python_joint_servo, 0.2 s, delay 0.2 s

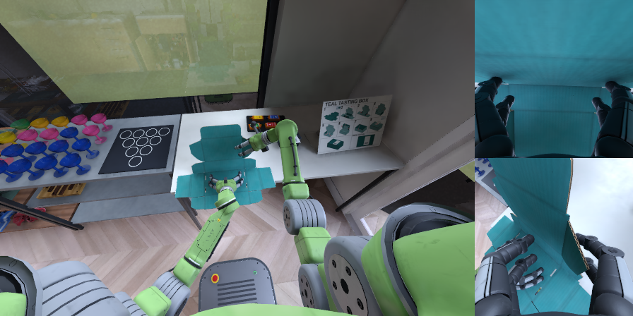R joints 6 -5 69 43 70 -103 82, 628 -102 913, 38 57 -73, 66 -72 -21, 60, tips 18 -38 146, 18 38 147, -18 38 146, -18 -38 146. L joints -37 -12 17 93 -19 -64 -26, 544 -1 782, 82 -1 -57, 0 100 -1, 126, tips 16 86 139, 18 -86 139, -18 -75 144, -18 75 144. Torso joints 660. Base. Head -7 52. Camera 104 -10 1501, 62 -7 -78, -12 -99 0
right.servo_j([0.105, -0.082, 1.202, 0.757, 1.213, -1.792, 1.437])
right.gripper.move(0.060)
right.move_thumb(0.018, -0.038, 0.146)
right.move_index(0.018, 0.038, 0.147)
right.move_middle(-0.018, 0.038, 0.146)
right.move_ring(-0.018, -0.038, 0.146)
left.servo_j([-0.649, -0.208, 0.299, 1.622, -0.334, -1.124, -0.447])
left.gripper.move(0.126)
left.move_thumb(0.016, 0.086, 0.139)
left.move_index(0.018, -0.086, 0.139)
left.move_middle(-0.018, -0.075, 0.144)
left.move_ring(-0.018, 0.075, 0.144)
torso.move(0.660)
base.move(0.000, 0.000, 0.000)
head.move(-0.119, 0.902)

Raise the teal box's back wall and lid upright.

right.servo_j([0.120, -0.260, 1.266, 0.960, 1.286, -2.024, 1.159])
right.move_middle(-0.018, 0.034, 0.146)
right.move_ring(-0.018, -0.038, 0.147)
left.servo_j([-0.648, -0.208, 0.296, 1.591, -0.353, -1.105, -0.445])
left.move_thumb(0.019, 0.085, 0.140)
left.move_index(0.018, -0.085, 0.140)
left.move_middle(-0.018, -0.085, 0.139)
left.move_ring(-0.018, 0.085, 0.139)
head.move(-0.117, 0.901)
